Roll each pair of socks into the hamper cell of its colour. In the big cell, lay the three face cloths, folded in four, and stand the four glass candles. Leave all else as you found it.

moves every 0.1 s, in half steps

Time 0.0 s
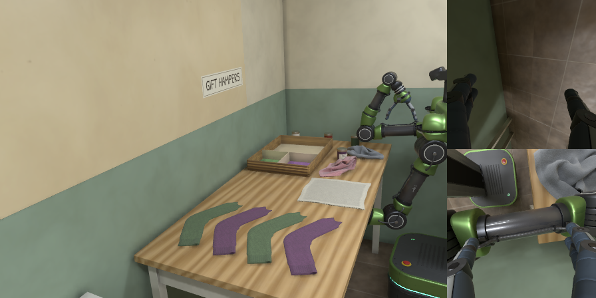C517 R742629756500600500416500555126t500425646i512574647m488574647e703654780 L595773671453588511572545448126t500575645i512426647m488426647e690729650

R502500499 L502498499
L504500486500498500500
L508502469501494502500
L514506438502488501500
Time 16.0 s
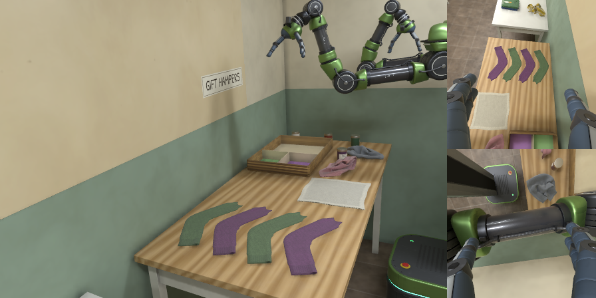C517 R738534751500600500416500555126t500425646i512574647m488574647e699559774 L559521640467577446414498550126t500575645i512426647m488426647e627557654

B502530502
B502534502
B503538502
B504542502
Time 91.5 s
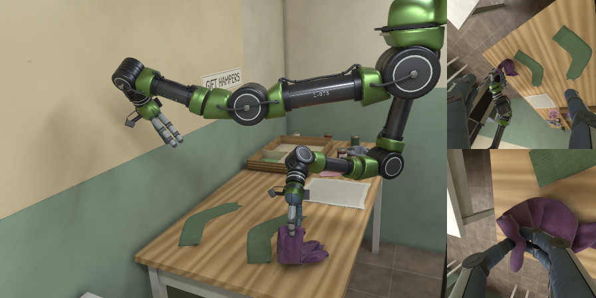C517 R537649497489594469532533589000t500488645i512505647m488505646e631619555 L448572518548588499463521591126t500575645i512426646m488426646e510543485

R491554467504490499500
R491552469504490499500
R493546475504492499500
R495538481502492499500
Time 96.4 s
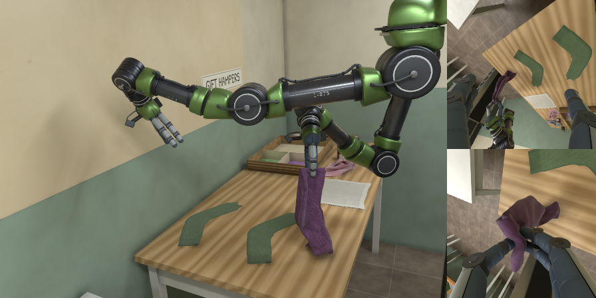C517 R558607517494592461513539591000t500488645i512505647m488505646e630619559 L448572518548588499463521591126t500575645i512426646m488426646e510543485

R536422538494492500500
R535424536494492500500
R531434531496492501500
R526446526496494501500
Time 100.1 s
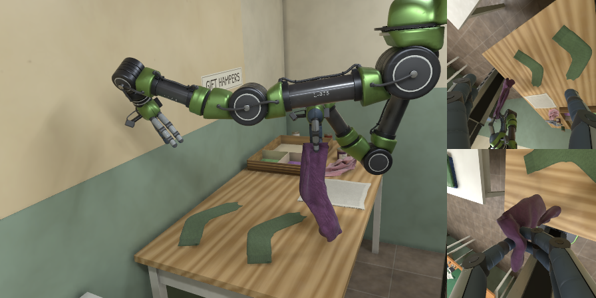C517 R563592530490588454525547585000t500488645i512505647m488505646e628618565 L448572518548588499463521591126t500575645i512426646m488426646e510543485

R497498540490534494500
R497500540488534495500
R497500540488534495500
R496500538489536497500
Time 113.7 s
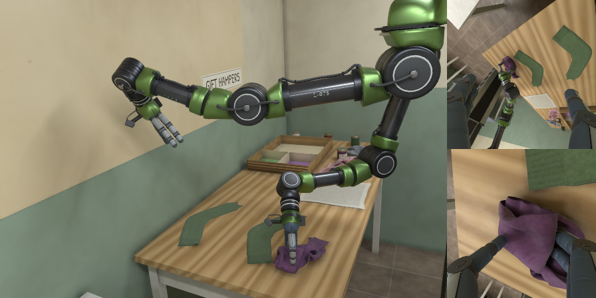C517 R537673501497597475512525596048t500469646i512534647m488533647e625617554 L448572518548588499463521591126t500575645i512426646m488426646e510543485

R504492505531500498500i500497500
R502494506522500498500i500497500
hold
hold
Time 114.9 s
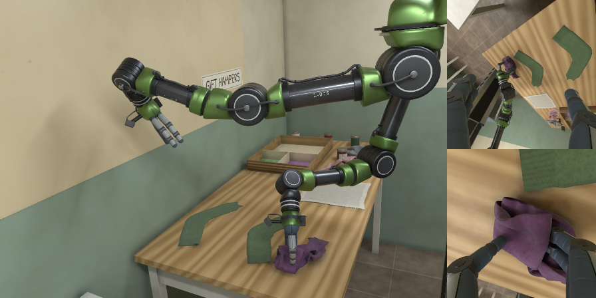C517 R537673502499599487512513598048t500467646i512532647m488532647e623616552 L448572518548588499463521591126t500575645i512426646m488426646e510543485

R504496507508500500500
R504496507510500499500
R504496507510500499500
R502496506510500499500i500501500
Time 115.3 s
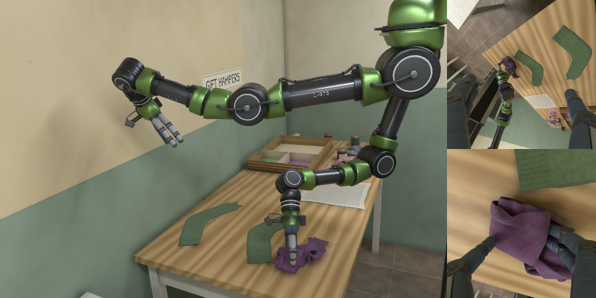C517 R537672503499600492512508599074t500453646i512545647m488545647e623616551 L448572518548588499463521591126t500575645i512426646m488426646e510543485

R502496508510500499500
R502496508510500499500
R504496507510500499500
R504494507510500499500
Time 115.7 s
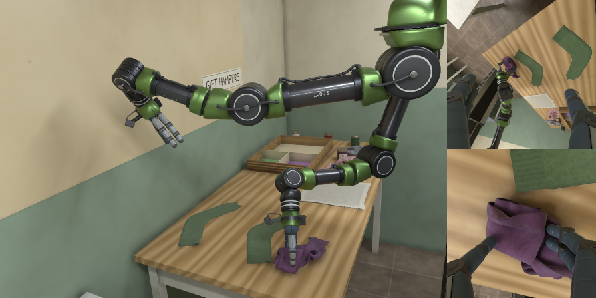C517 R537672504500600498512502599075t500453646i512545647m488545647e622616551 L448572518548588499463521591126t500575645i512426646m488426646e510543485

R504494507510500499500
R504494507510500499500
R504490505
R504484505506500498500
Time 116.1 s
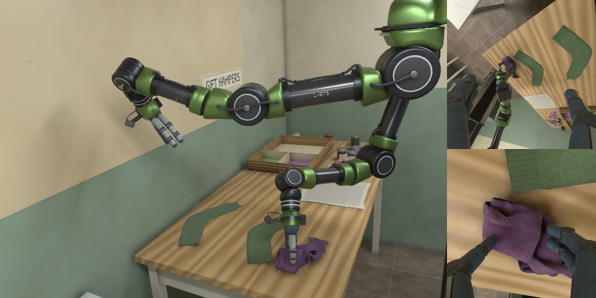C517 R537671506500600503512497599075t500453646i512545647m488545647e622615550 L448572518548588499463521591126t500575645i512426646m488426646e510543485

R504476505504500499500
R504470507504500499500
R504464505506500500500
R503462503506500500500
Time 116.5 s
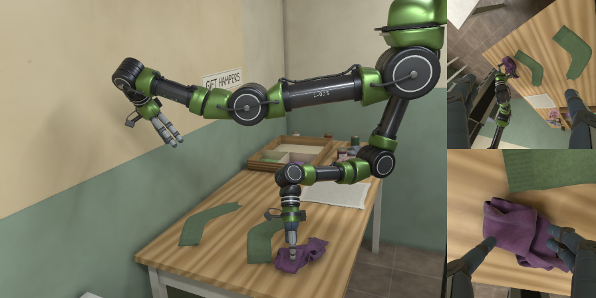C517 R538667507501600506513494599075t500453646i512545647m488545647e621615550 L448572518548588499463521591126t500575645i512426646m488426646e510543485

R501460498508500500500
R500460494508500500500
R500460492508500500500
R501462489508500498500
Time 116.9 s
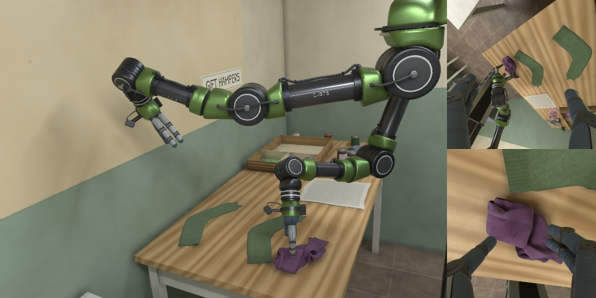C517 R537661506501600510512490599075t500453646i512545647m488545647e620614548 L448572518548588499463521591126t500575645i512426646m488426646e510543485

R502468491508500498500
R502474491
hold
R501490498
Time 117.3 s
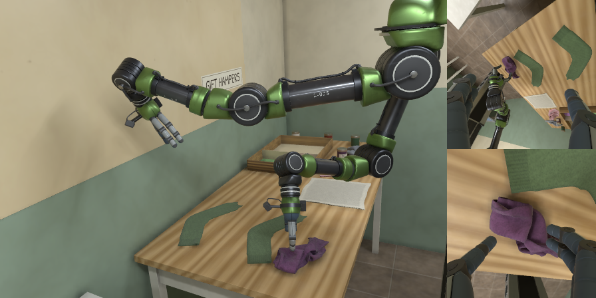C517 R537657504502599513512487598075t500453646i512545647m488545647e618613547 L448572518548588499463521591126t500575645i512426646m488426646e510543485

hold
hold
hold
R500504500502506499500t500495500i500505500m500505500
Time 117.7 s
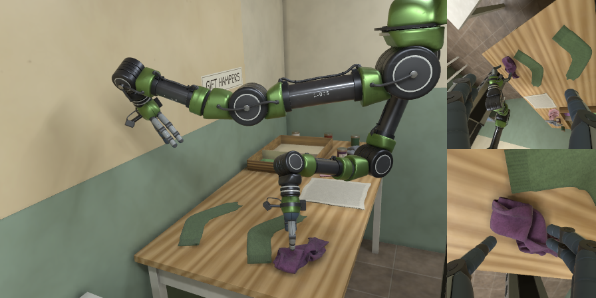C517 R537656504502599513512487598075t500453646i512546647m488545647e618613546 L448572518548588499463521591126t500575645i512426646m488426646e510543485

R498510499502514499500t500487500i500513500m500514500
R495520495502524499500t500486500i500514500m500515500
R492528492501530502500
R490532493501536502500t500496499
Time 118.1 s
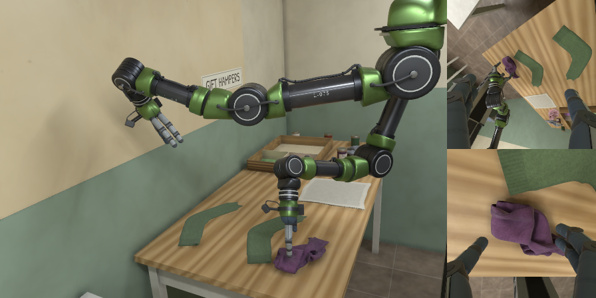C517 R536660504504599514525486596103t500439646i512559647m488560647e618613546 L448572518548588499463521591126t500575645i512426646m488426646e510543485

R489534491501536502500
R492536492502532499500
R494536493500524500500
R497538497
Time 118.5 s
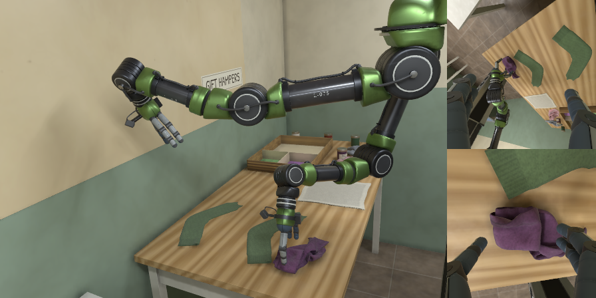C517 R534665502507599514540485590104t500439645i512560647m488560647e617613545 L448572518548588499463521591126t500575645i512426646m488426646e510543485

R500538500
R502538501
R502536501
R502530501
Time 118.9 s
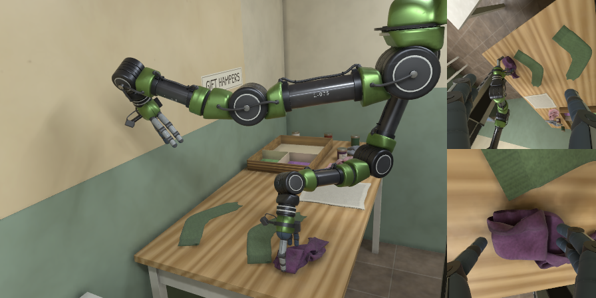C517 R534672502507599513542485590104t500439645i512560647m488561647e617613545 L448572518548588499463521591126t500575645i512426646m488426646e510543485

R502524501
R502516499
hold
hold
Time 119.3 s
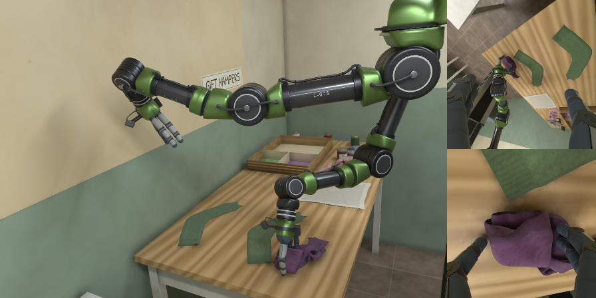C517 R534675502507599513542485590104t500439645i512560647m488561647e617613545 L448572518548588499463521591126t500575645i512426646m488426646e510543485

hold
R502498501
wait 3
R501498498502500499500t500509500i500492499m500493499
R501498496t500513500i500489499m500490499
R498498494t500513500i500488500m500489500
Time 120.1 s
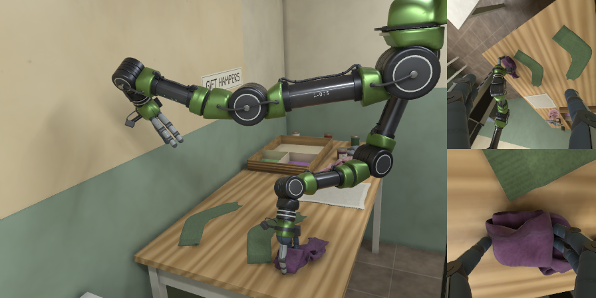C517 R534674502507599514542484590087t500448645i512552646m488553646e617612545 L448572518548588499463521591126t500575645i512426646m488426646e510543485

R498498492502500499500t500512500i500487500m500488500
R498498492t500512500i500487500m500487500
R498498492504500499500t500512500i500488500m500488500
R500498492t500512500i500488500m500488500
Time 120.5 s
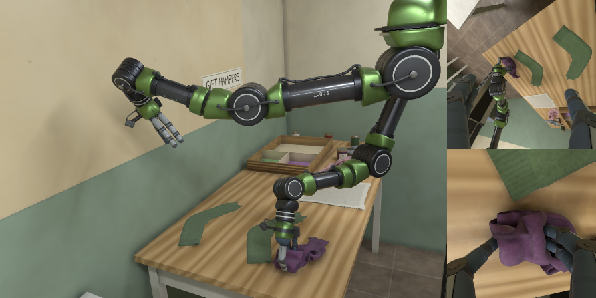C517 R533674501507599515542483589059t500462645i512537646m488539647e616612544 L448572518548588499463521591126t500575645i512426646m488426646e510543485

R500498492504500499500t500510500i500489500m500488500
R500498492504500499500t500505500i500496500m500496500
R498498492t500515496i500489498m500489498
R498498492504500499500t500524492i500482495m500482495
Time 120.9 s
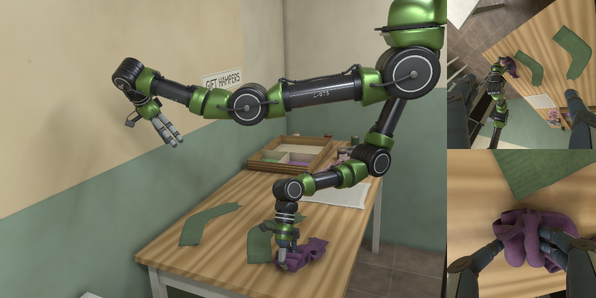C517 R533674499508598517542481589034t500476644i512527645m488528646e614611542 L448572518548588499463521591126t500575645i512426646m488426646e510543485

R498500492t500519494i500484496m500484496
R500500494504500499500t500508499i500491499m500491499
R500498492504500499500t500500502i500497501m500498501
R498498492503500497500t500498503i500499502m500500502
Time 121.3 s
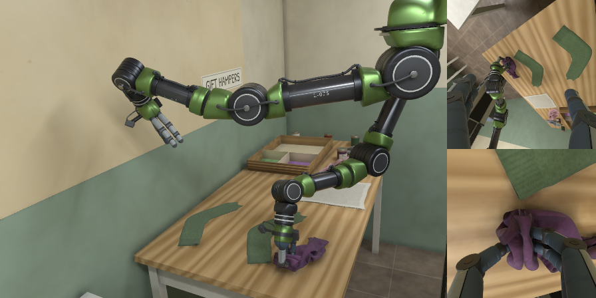C517 R532675498509598519541479588015t500486642i512517644m488519645e613609541 L448572518548588499463521591126t500575645i512426646m488426646e510543485

R498498492505500496500t500498502i500500501
R498498492t500498502i500500501m500500501
R500498492506500498500
R500498492506500498500t500499501
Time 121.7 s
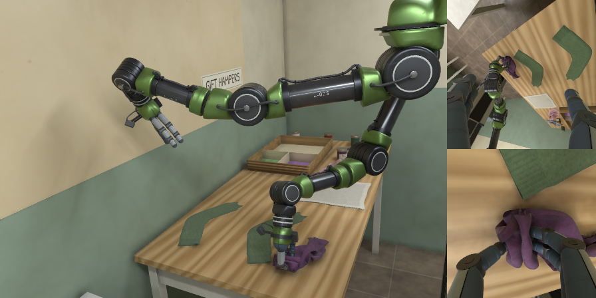C517 R531674497510597522541476588019t500483645i512518646m488520646e610608539 L448572518548588499463521591126t500575645i512426646m488426646e510543485

R498498492508500498500
R500500492507500496500
R498498492507500496500i500500501
R498498492508500498500m500500501
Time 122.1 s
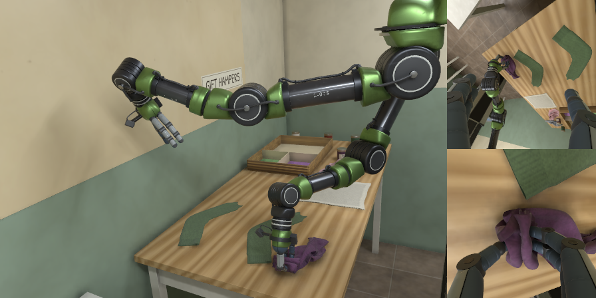C517 R531674495513596526541471587020t500482645i512518647m488520646e608605537 L448572518548588499463521591126t500575645i512426646m488426646e510543485

R498498492508500498500
R500498494506500498500
hold
R502498499502500499500m500499499
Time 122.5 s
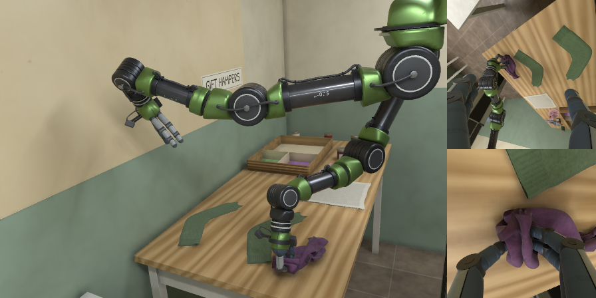C517 R530674494514595529540468586020t500482645i512519647m488520647e606603535 L448572518548588499463521591126t500575645i512426646m488426646e510543485

hold
hold
hold
R502500499502500499500t500501500i500498499m500499500
Rt500505498i500495498m500496499
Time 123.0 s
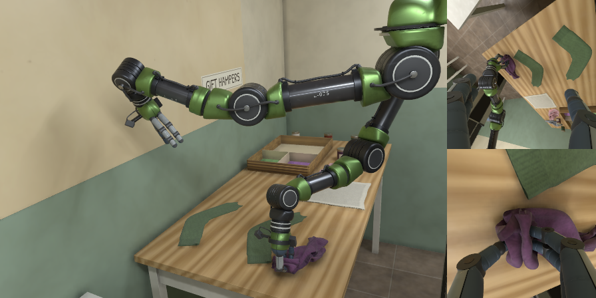C517 R530675494514594530540467586019t500482645i512518647m488520646e605603534 L448572518548588499463521591126t500575645i512426646m488426646e510543485

R502500499504500499500t500510497i500492497m500492498
R502500499504500499500t500512496i500491497m500490497
R502500499504500499500i500492497
R502500499503500497500t500508497i500492498m500492498
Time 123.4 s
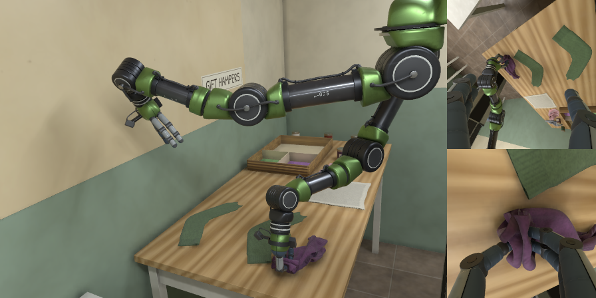C517 R530675494515594532540465585011t500488643i512515646m488516646e604602533 L448572518548588499463521591126t500575645i512426646m488426646e510543485

R502500499505500496500t500508497
hold
Ri500491497m500492497
R502498499t500509497
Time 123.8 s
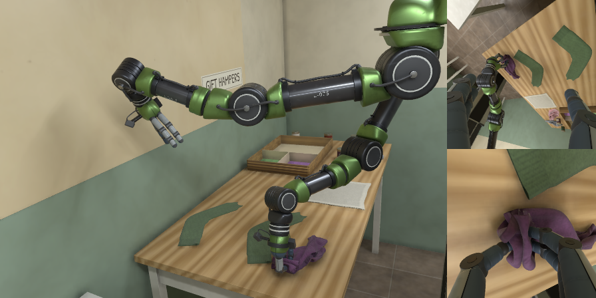C517 R530675494516593534539463584010t500488643i512515646m488516646e603600532 L448572518548588499463521591126t500575645i512426646m488426646e510543485

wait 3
Ri500491497m500491497
R502498501499500502500
R503494503493502504500
R505488505484502509500
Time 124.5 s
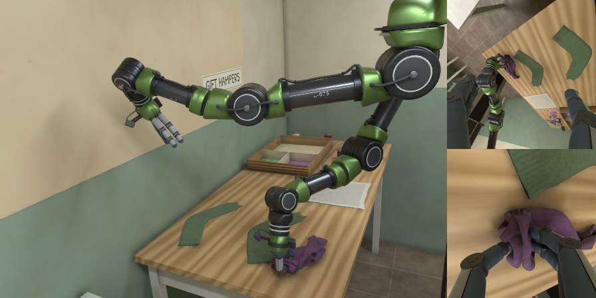C517 R530675494515593533540464584010t500488644i512515646m488516646e603601532 L448572518548588499463521591126t500575645i512426646m488426646e510543485

R506482507475504513500
R507480510469504515500
R510478512465504516500
R510480512465504516500i500491497
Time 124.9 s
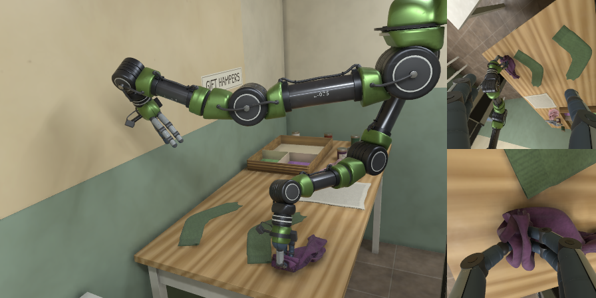C517 R530672495509598518544480588010t500487644i512514646m488515646e611608539 L448572518548588499463521591126t500575645i512426646m488426646e510543485

R510484514466504518500t500510496
R510486514464506519500i500491497
R511490516464506520500
R511492516464506520500
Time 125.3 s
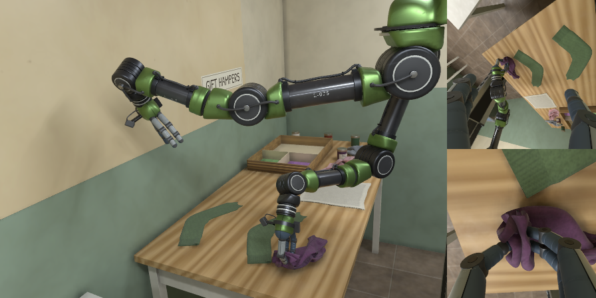C517 R531670496499600498547502588010t500487644i512514646m488515646e620614547 L448572518548588499463521591126t500575645i512426646m488426646e510543485

R511494516464506520500
R511494516466506518500
R513496517466506518500
R513498517466506520500
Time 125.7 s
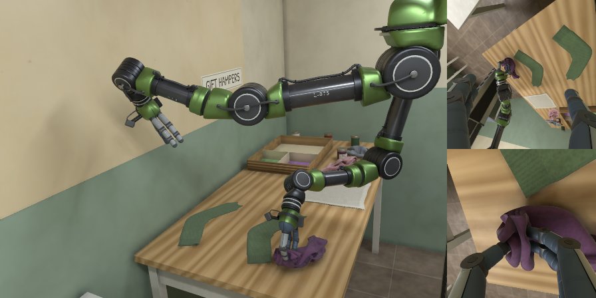C517 R533669498488597479548524584010t500487644i512513646m488514645e630618553 L448572518548588499463521591126t500575645i512426646m488426646e510543485

R513500517464506520500
R514502519464506520500
R514504519465506522500
R514506519467506522500
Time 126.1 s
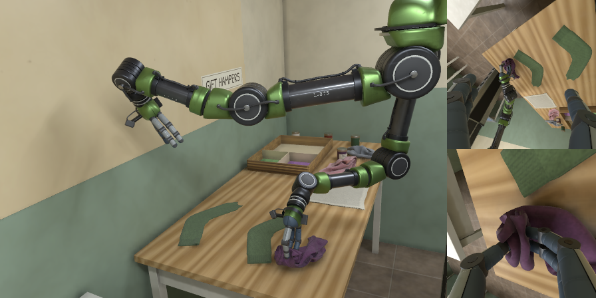C517 R534670500477589462547545576009t500487644i512513646m488514645e639621557 L448572518548588499463521591126t500575645i512426646m488426646e510543485

R514508519467508522500
R514510519467508522500
R514512519465508522500
R511510518468506519500
